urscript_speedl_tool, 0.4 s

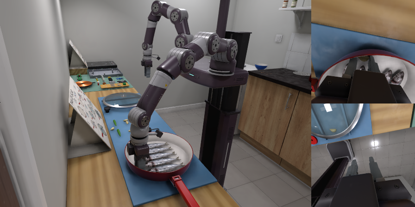R -56 406 1530, 1 100 0, -36 1 93, 35. L -52 550 641, 0 100 0, -36 0 93, 32. Base. Camera 577, 1 39 92, 100 -2 0

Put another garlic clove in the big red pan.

speedl(in_tool([0.000, -0.001, 0.000, 0.00, 0.00, 0.00]), a=5) # right
rq_move(161) # right
speedl(in_tool([-0.007, 0.055, -0.092, 0.00, 0.00, 0.27]), a=5) # left
rq_move(153) # left
set_base([0.000, 0.000, 0.000])
